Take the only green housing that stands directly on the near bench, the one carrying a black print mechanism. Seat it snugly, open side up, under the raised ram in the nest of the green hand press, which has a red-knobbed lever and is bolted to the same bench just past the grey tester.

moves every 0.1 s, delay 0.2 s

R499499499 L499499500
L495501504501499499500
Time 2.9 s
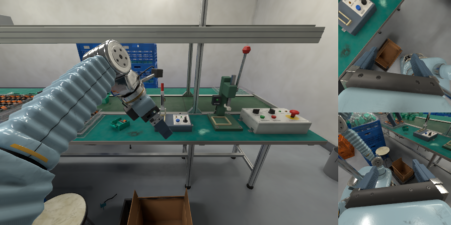C526 R573553276421536550551493586094e570542184 L488556342543585529549504413094e452542254

L487503510502498498500
R500498500 L478506517503496496500
L471509523503495495500
L465512528504494495500
L462513531505494494500
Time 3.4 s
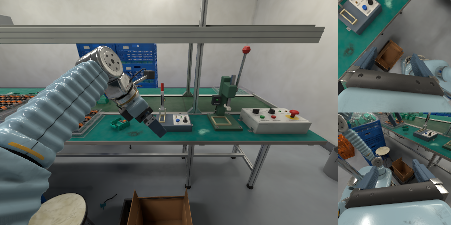C526 R573552276421536550551493586094e570542184 L482558347546583533552505415094e451542255

L461513533505493494500
L460513533505493494500
L460513533506493494500
L459513533506492494500
L460513533505492494500
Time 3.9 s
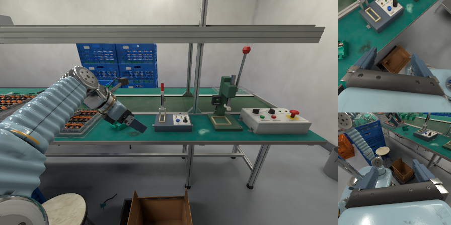C526 R573552276421536550551494586094e570542184 L463566363550575544562505421094e447542260

L460513533505493494500
L459513533506493494500
L459513533506492494500
L460513533506492493500
L460513533505493493500
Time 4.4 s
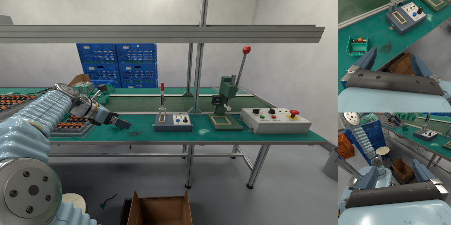C526 R573552276421536550551493586094e570542184 L443573380552565556571504430094e443542272

L461512531505493494500
L464512529505493495500
L469510525504494495500
L476507520504495496500
L484502514e522508546
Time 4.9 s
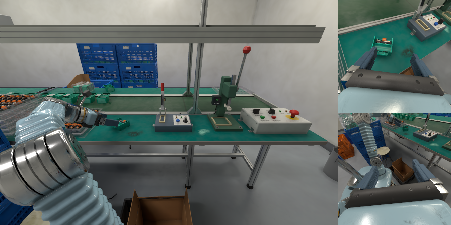C526 R573552276421536550551493586094e571542184 L424580396551554567579500439094e443543292

L489500508502498499500e515508532
L495499504e508505517
Le502502505
hold
hold
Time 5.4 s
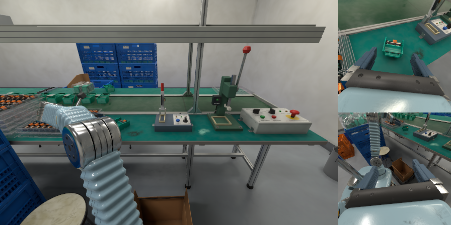C526 R573552276421536550551494586094e570542184 L417582401550551570582500442094e451546312

hold
hold
hold
L500497498
L500496498
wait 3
L502504503501500500500
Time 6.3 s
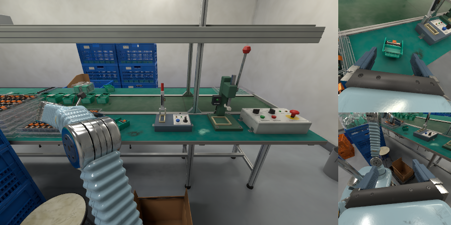C526 R573552276421536550551494586094e570542184 L417582401550550570582500442094e451546311

L505510508
L508516513
L509518515
L511517517
L512514517
L511510515
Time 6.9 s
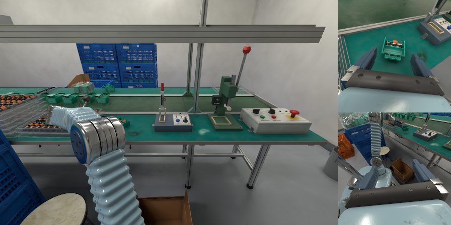C526 R573552276421536550551494586094e570542184 L420588406550550571581500442094e453548316

L508507512
L505504507
L503501504
hold
hold
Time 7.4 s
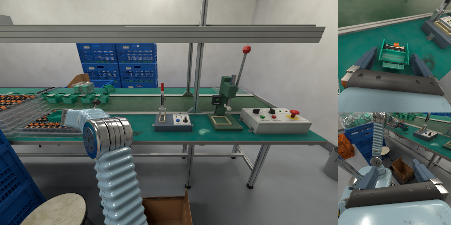C526 R573552276421536550551494586094e570542184 L425594414550550571581500442094e456550321

hold
L500498498500500500460
hold
L500498499
hold
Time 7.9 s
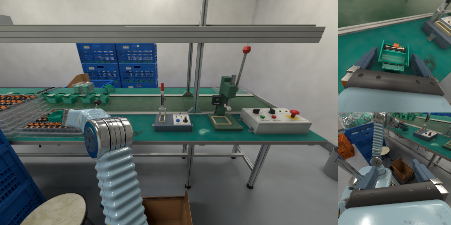C526 R573552276421536550551494586094e570542184 L426595414550550571582500442086e456550321

hold
hold
L501488498
L502476496e500494491
L505463494e499491484
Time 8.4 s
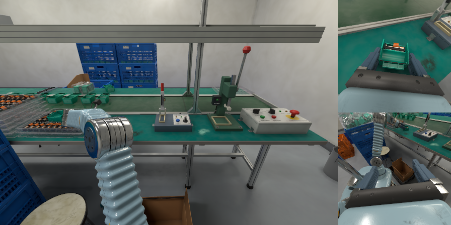C526 R573552276421536550551494586094e570542184 L426594414550550571582500442075e456550321

L511459492501502499500
L525463487501505499500
L537473482500508499500e461488440
L546484479500510500500e456496442
R499499499 L550489478501511501500e469501456
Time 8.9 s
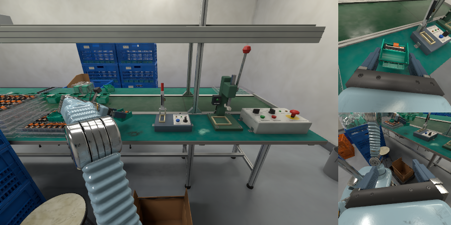C526 R573552276421536549551494586094e570542184 L433578410553550569579500439075e453545310

L554494478500512501500e483501471
L554495479500513500500
L553496480500513499500
L554497482500513499500
L554497485500512500500
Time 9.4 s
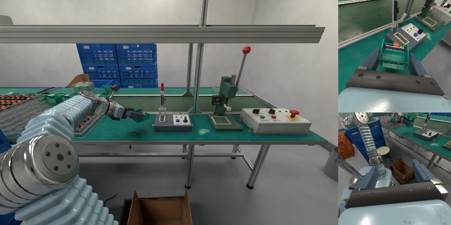C526 R573553276421536549551494586094e570542184 L459575400565550557565501424075e438544289

L555498487500513500500
L555498489500513500500
L555498492500513500500
L555498494500512500500
L554498496500512499500
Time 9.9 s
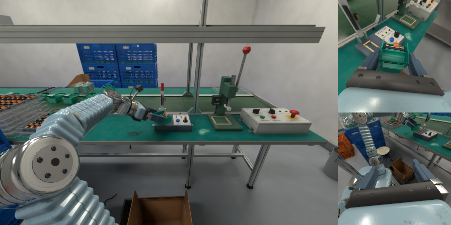C526 R573553276421536550551494586094e570542184 L487574394576550541547501412075e439544289

L554499498500512499500
L554500498500512500500
L554502498500512500500
L554502499500512499500
L554504500500512499500
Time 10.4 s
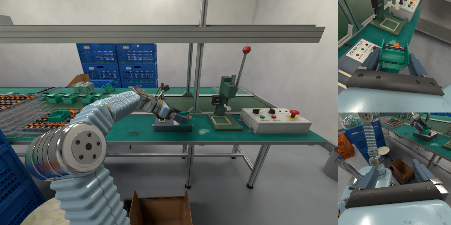C526 R573553276421536550551494586094e570542184 L515575392583550524527500404075e448543299

L553505501501511500500
L549505501501511500500
L544505500500510499500
L535505501500508499500
L527504500500506499500
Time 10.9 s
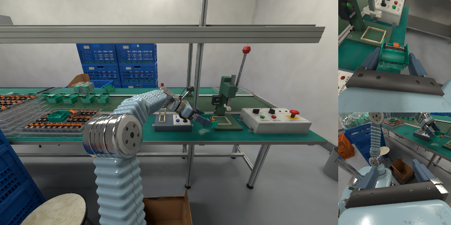C526 R573553276421536550551494586094e570542184 L542578393586550506506501400075e464543312

L517501500
L509500500501502500500
L503498500
L501499499500500500500
L500498499
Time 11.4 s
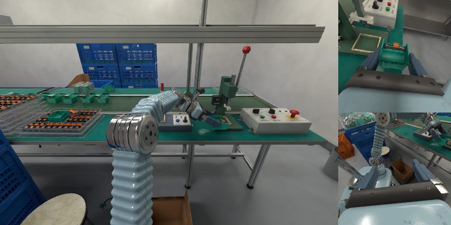C526 R573553276421536550551494586094e570542184 L552580393587550499498501400075e473546318

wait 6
L499498500
hold
hold
hold
L503500506
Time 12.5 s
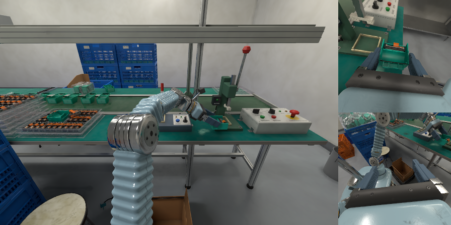C526 R573553276421536550551494586094e570542184 L552580393587550499499501400075e474546318

L508502514
L512505522
L515505526
L518506531
L519506533
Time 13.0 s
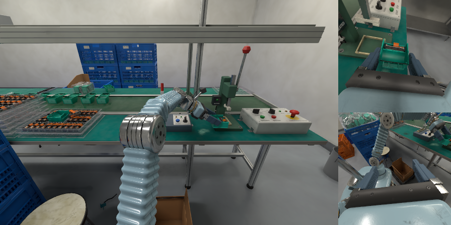C526 R573553276421536550551494586094e570542184 L556582400587550499498500400075e478549323

L518506532
L516505528
L513503523
L510501517
L506500511
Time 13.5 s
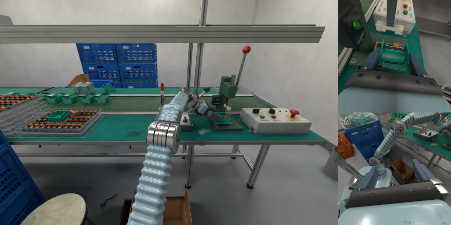C526 R573553275421536550551494586094e570542183 L565586415586550499498500400075e491564338

L504500506
hold
hold
hold
hold
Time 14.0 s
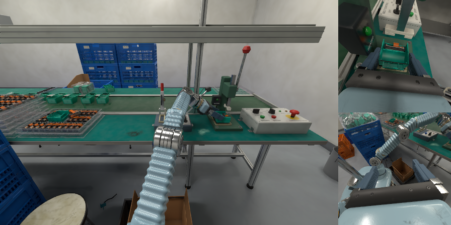C526 R573553275421536550551494586094e570542183 L568586420587550499499501400075e495572345

L500500499499500500500
L500502499
L500504499
L499503499
L499503499
L499502499
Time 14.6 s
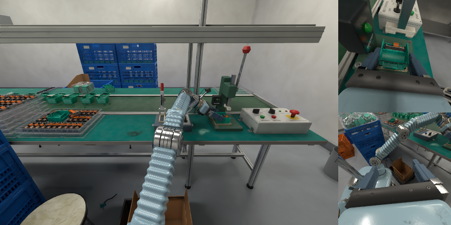C526 R573553275421536550551494586094e570542184 L568588420587550499499500400075e495573345

L500501499
L500500499
L500500499
hold
hold
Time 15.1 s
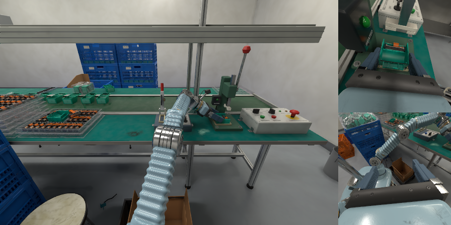C526 R573553275421536550551494586094e570542184 L568590420587550499499500400075e494572344

L500499499500500501519
hold
L499499499500500500500
hold
L495496499
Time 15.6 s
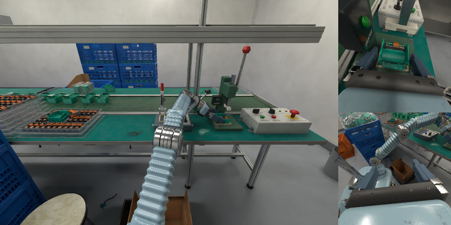C526 R573553275421536550551494586094e570542184 L568590420586551499499500400094e495572344

L489492499
L480486498
L473481496
L468478488
L469476476
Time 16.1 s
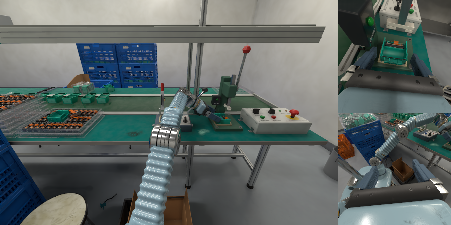C526 R573553275421536550551494586094e570542183 L562587420587550499499500400094e492570344

L472474467e480463466
L474476464
L478480468
L483483473
L488488481
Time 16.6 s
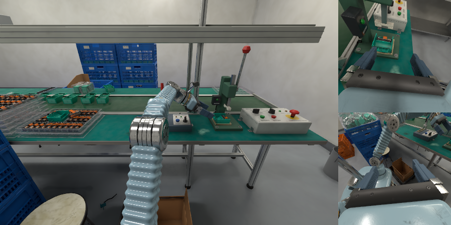C526 R573552275421536549551494586094e570542184 L547575407587550499499500400094e481554331

L493492488
L496495493
hold
hold
hold
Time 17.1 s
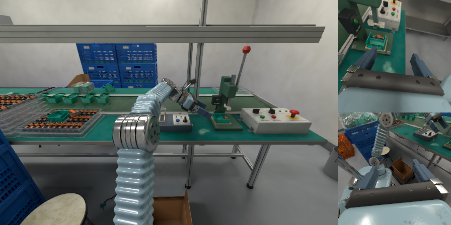C526 R573552276421536550551494586094e570542184 L543571400587550499499500400094e474548322

hold
hold
hold
hold
hold
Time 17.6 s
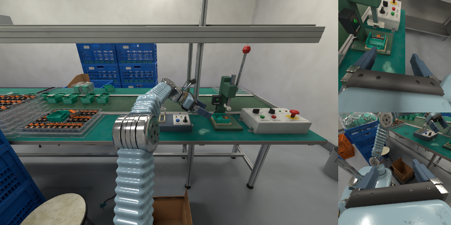C526 R573552276421536550551494586094e570542184 L543571399587550499499500400094e474548322

hold
hold
hold
hold
hold
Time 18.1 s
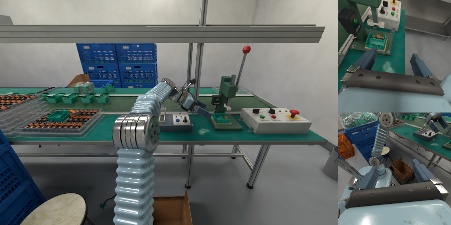C526 R573552276421536550551494586094e570542184 L543571399587550499499500400094e474548322

done
